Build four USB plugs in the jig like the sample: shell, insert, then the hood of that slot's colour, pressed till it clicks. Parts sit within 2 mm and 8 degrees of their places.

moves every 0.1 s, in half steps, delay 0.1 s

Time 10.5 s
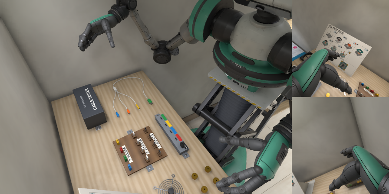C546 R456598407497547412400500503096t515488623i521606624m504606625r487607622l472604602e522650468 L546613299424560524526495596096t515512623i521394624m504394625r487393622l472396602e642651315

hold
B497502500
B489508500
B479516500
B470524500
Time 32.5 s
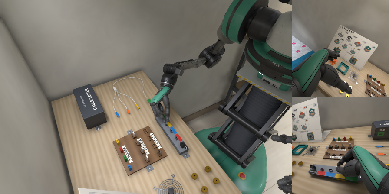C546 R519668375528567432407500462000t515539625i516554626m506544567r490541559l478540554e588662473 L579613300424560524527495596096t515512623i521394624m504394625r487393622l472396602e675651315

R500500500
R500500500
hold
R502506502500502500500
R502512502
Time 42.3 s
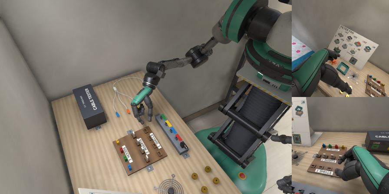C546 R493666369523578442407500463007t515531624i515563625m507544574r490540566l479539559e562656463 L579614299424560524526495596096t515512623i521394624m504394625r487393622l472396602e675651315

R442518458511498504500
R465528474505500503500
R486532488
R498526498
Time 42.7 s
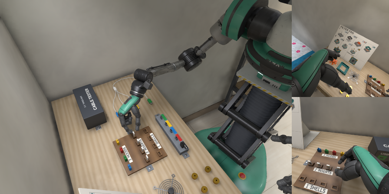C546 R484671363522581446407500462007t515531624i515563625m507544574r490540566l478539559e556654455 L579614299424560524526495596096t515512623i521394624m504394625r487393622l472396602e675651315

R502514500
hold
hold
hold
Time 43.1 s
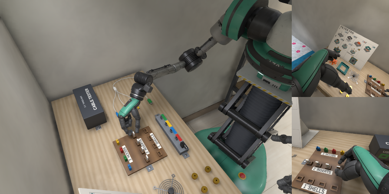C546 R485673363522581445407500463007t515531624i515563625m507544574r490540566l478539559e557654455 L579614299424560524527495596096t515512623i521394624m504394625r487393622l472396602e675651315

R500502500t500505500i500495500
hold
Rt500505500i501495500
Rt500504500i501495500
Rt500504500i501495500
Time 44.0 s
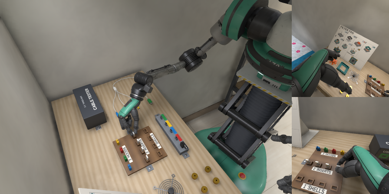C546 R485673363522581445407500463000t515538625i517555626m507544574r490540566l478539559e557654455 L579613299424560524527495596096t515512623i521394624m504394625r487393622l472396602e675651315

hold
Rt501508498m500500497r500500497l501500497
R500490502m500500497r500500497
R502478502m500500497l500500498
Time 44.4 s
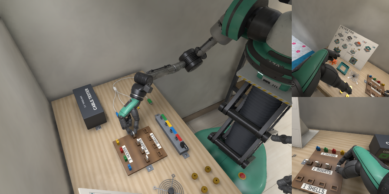C546 R485673363522581445407500463000t515539624i516554625m507544570r490540562l479540556e557654455 L579614299424560524527495596096t515512623i521394624m504394625r487393622l472396602e675651315

R508464499m500500497r500500497l500500498
R520460496
R552470493m500500497r500501497l500501498
R585486489
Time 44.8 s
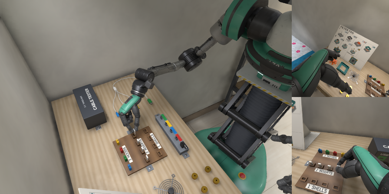C546 R488666362522581445407500463000t515539624i516554625m507544567r490540559l479540554e558654456 L579614299424560524527495596096t515512623i521394624m504394625r487393622l472396602e675651315

R607496485m500500497r500501498l500501498
R615500485
R615502485
R611504484m500501499r500501499l500501499
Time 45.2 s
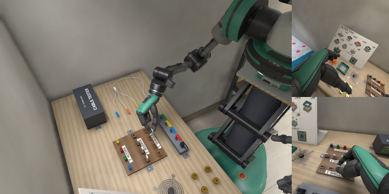C546 R507665360521581445407499463000t515539624i516554625m507544564r490541557l478541552e566659460 L579614299424560524527495596096t515512623i521394624m504394625r487393622l472396602e675651316

R591502488
R569502490
R538500495r499501499
hold
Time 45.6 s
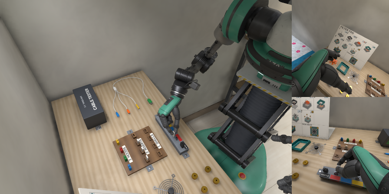C546 R528666357521581445407500463000t515539624i516554625m507545563r490542556l478542551e577662462 L579613299424560524527495596096t515512623i521394624m504394625r487393622l472396602e675651315

R500500500
hold
R500500500
R502502500498502502500
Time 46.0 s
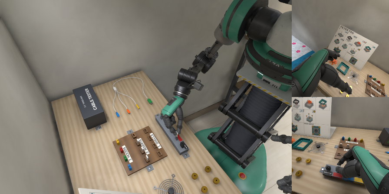C546 R528666357522581446407500463000t515539624i516554625m507545563r490543556l478542551e577662462 L579614299424560524527495596096t515512623i521394624m504394625r487393622l472396602e675651315

R504506499496502503500
R504508499
R502506500
R500506500
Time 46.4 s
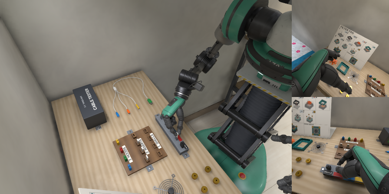C546 R529667357520580444407498463000t515539624i516554625m507545563r490543556l478542551e578663463 L579613299424560524527495596096t515512623i521394624m504394625r487393622l472396602e675651316

R500506500
hold
hold
R500504502t502516494i503484494m500500501r500500501l501499501
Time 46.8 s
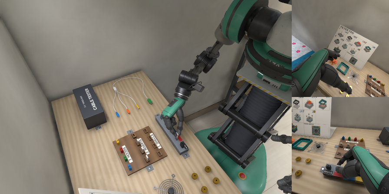C546 R529668357520580444407498463000t515539624i516554625m507545563r490543556l478542551e579663463 L579613299424560524527495596096t515512623i521394624m504394625r487393622l472396602e675651316

R500508502t503527487i505473486r500500502l501499502
Rt504534482i506468481r500500501l501500501
R500510500i506468480
R500512500i506467480m500500499r500501499l500501499
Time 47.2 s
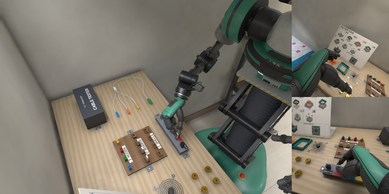C546 R529668357520580444407498463000t515541624i517553625m507545564r490542557l479541552e579663463 L579613300424560524527495596096t515512623i521394624m504394625r487393622l472396602e675651316

R502512500
R502512502t505533482
R502514502502502500500
R500516502
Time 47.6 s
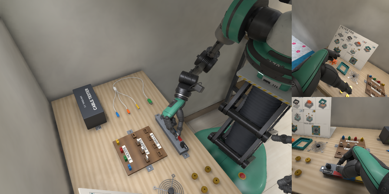C546 R529669357520580444407497464000t515541624i517553625m507545563r490543556l478542551e580663463 L579613300424560524527495596096t515512623i521394624m504394625r487393622l472396602e675651316

R502516500
R502516500
R502518500
hold
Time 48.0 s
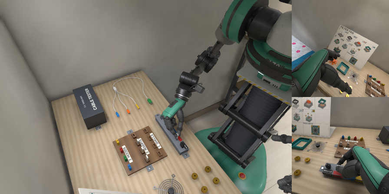C546 R529670357519580443407497464000t516541624i517553625m507545563r490543556l478542551e580663463 L580613300424560524527495596096t515512623i521394624m504394625r487393622l472396602e675651316

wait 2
R500518502t505536479i508464477r500500499
R500520502t505537478i508463476
R502522502i508463475
R502522502t505537478
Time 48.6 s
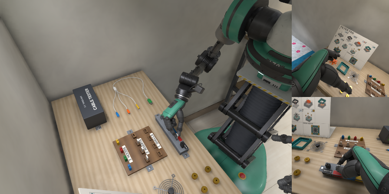C546 R529670357519580443407497464000t516541623i517553625m507545563r490543556l478542551e580663464 L580613300424560524527495596096t515512623i521394624m504394625r487393622l472396602e675651316

R502522502
R502524502
R502524502
R502524502
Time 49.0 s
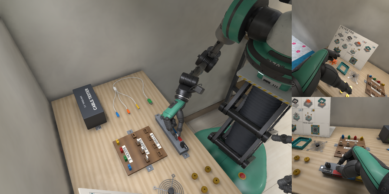C546 R529671357519580443407497464000t516541623i517553625m507545563r490543556l478542551e581663464 L580613300424560524527495596096t515512623i521394624m504394625r487393622l472396602e675651316

R502524502
hold
R502524502
R502524502
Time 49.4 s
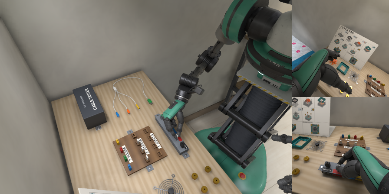C546 R529672357519580443407497464000t516542623i517554625m507545563r490543556l478542551e581663464 L580613300424560524527495596096t515512623i521394624m504394625r487393622l472396602e675651316

R504524501
R504524501
R502524502
R502524502t504535479
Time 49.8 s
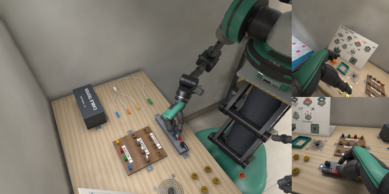C546 R529673357519580443407497464000t517542623i517554625m507545563r490543556l478542551e582663465 L580613300424560524527495596096t515512623i521394624m504394625r487393622l472396602e675651316

R504524501
R505526503
hold
hold
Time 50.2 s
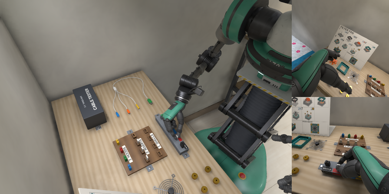C546 R529673357519580443407496464000t517543623i517555626m507545563r490543556l478542551e582663465 L580613300424560524527495596096t515512623i521394624m504394625r487393622l472396602e675651316

hold
R502514502t503532482i507463478
R500506502t501515493i503482492
R500504500t500499500i500499500
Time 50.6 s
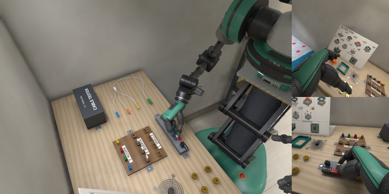C546 R529674357519580443407496464000t517543622i517555626m507545563r490543556l478542551e582663465 L580613300424560524527495596096t515512623i521394624m504394625r487393622l472396602e675651316

Rt500499500i499501500
R502504500t499498500i499501500
Ri499501499
Rt500497500i500503499
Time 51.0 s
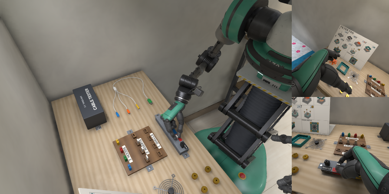C546 R529674357520581444407498464000t517540623i517558626m507545563r490543556l478542551e582663465 L579613300424560524527495596096t515512623i521394624m504394625r487393622l472396602e675651315

R500496500t499492501i499505499m500499505r500498504l501498503
R498476500m500499504r500499503l500499503
R492456501t498495501i499502500m500499507r500498506l501498505
R461456497t499498501m499500504r500500504l500499503
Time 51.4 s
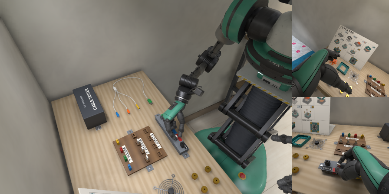C546 R529671357520581444407498464005t516533624i516563625m507544567r490542559l478541554e580663463 L579613299424560524527495596096t515512623i521394624m504394625r487393622l472396602e675651315

R426472493500498500500m499501504r500500504
R399488492502498500500t500499500m500500502r500500502l500500502
R388496490502498498500m500500502r500500502
R386500490m500500502r500500502
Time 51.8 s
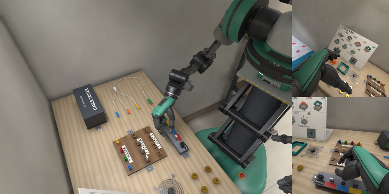C546 R516666356520581445407498463007t515532624i516563625m506544571r490541563l478540557e571661459 L579613299424560524526495596096t515512623i521394624m504394625r487393622l472396602e675651315

R393502491m500500502l500500502
R411514494502500500500r500499501
R434526496m500500501r500499501
R465534496l501500501
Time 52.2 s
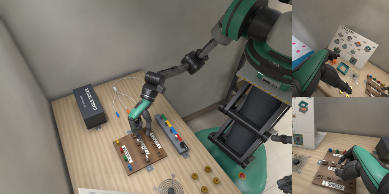C546 R494667354522581445407500462007t515531624i516563625m506544573r490541565l478539559e558655451 L579613299424560524526495596096t515512623i521394624m504394625r487393622l472396602e675651315

R489532498
R500520500
hold
hold
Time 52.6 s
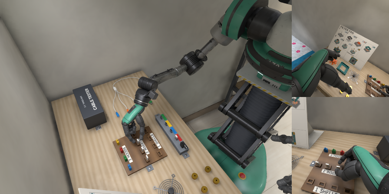C546 R489673354522581446407500462007t515531624i516563625m506544574r490540566l479539560e557655450 L579613299424560524527495596096t515512623i521394624m504394625r487393622l472396602e675651315

hold
Rt499504500i500496500
R502502500
Rt500504500i501495500
R500502500t500504500i500495500
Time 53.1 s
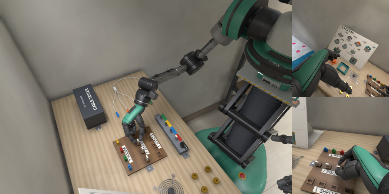C546 R489673354522581446407500463002t515534624i516559625m506544574r490540566l479539560e558655450 L579613299424560524527495596096t515512623i521394624m504394625r487393622l472396602e675651315

Rt500504500i500495500
Rt500504500i500495500
Rt500504500i501495500
Rt501502499i501496499l500500499
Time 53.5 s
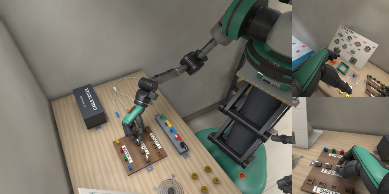C546 R489673354522581446407500463000t515538625i516555626m506544574r490540566l479539560e558655450 L579613299424560524527495596096t515512623i521394624m504394625r487393622l472396602e675651315

Rt501507497i502492496m500500498r500500497l500500498
Rt501508497i501492496m500500497l500500497
R500498500t501510497i501492497m500500497r500500497
R500490500m500500497r500500497l501501498
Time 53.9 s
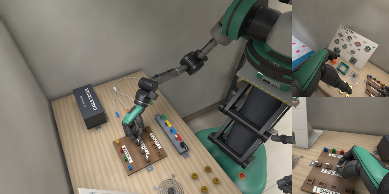C546 R489673354522581446407500463000t515538624i517553625m506544572r490540564l479540557e558655450 L579614299424560524527495596096t515512623i521394624m504394625r487393622l472396602e675651315

R500478500m500500497r500500497l501501498
R502468502t501508498m500500497r500500497l501501498
R509464503m500500497r500500497l500500498
R535470512
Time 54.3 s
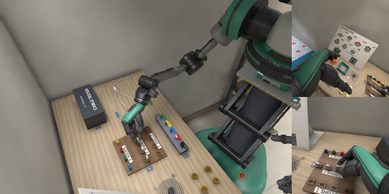C546 R490669354522581446407500463000t515539624i516554626m506544568r490540560l479541555e557654450 L579613299424560524527495596096t515512623i521394624m504394625r487393622l472396602e675651315

R565482523m500500497r500501497l500500498
R587494529
R593498532t501508497m500500497l500501498
R597502533
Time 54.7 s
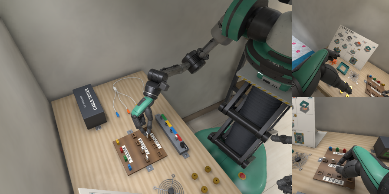C546 R503665359521581446407500463000t515539624i516554626m506544565r490541557l479541552e565658459 L579613299424560524527495596096t515512623i521394624m504394625r487393622l472396602e675651316

R595504534m500501498r499501499
R578504527
R556502520
R532500510r500502499
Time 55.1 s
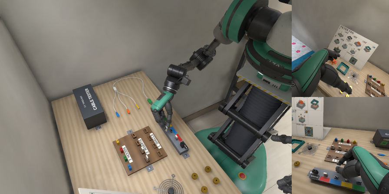C546 R520666364521581446407500463000t515539624i516554626m506545563r490542556l478541551e574660466 L579613299424560524527495596096t515512623i521394624m504394625r487393622l472396602e675651315

hold
hold
hold
R500504502498502500500
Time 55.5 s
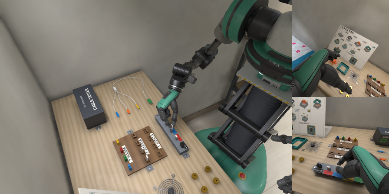C546 R524666366522581446407500463000t515539624i516554626m506545563r490543556l478542551e577661468 L579614299424560524527495596096t515512623i521394624m504394625r487393622l472396602e675651315

R503508504496506501500
R502508502
R500506500
R500506500500502500500
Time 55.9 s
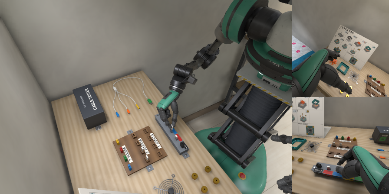C546 R524667366520580444406499465000t515539624i516554626m506545563r490543556l478542551e579661469 L579613299424560524527495596096t515512623i521394624m504394625r487393622l472396602e675651315

R500506500
hold
hold
R500504500t502517494i503482493m500499502r500499501l500500501
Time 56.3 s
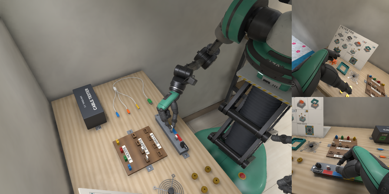C546 R524668366519580444406499466000t515539624i516554626m506545563r490543556l478542551e580661469 L579613299424560524527495596096t515512623i521394624m504394625r487393622l472396602e675651316

R500508502t504529486i506471484r500499502
R500510502t505536480i507464477m500500501r500500501
R500510500l501500499
R500512500t505536480m500501499r500501499
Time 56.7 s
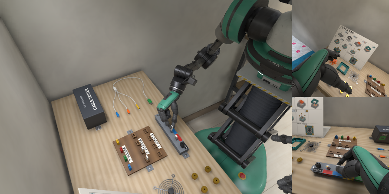C546 R524668366519580443406499466000t515540624i517552625m506544564r490542557l478542552e580661469 L579613299424560524527495596096t515512623i521394624m504394625r487393622l472396602e675651316

R502514500i507465478l500500499
R502514500m500500499
R502514502
R500516502
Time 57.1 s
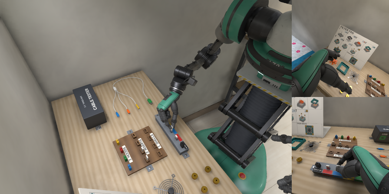C546 R524669366519580443406498466000t515540624i517552625m506545563r490543556l478542551e581661470 L580613300424560524527495596096t515512623i521394624m504394625r487393622l472396602e675651316

R500518500
R502520500
R502522500
hold
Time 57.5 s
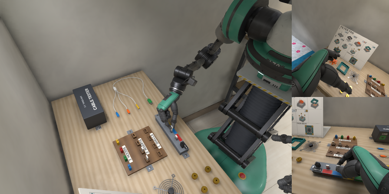C546 R524669366519580443406498466000t515540624i517552625m506545563r490543556l478542551e581661470 L580613300424560524527495596096t515512623i521394624m504394625r487393622l472396602e675651316

hold
R502520500t506539477i508462474
R504522499t507541474i509460471
R504524499i509459470
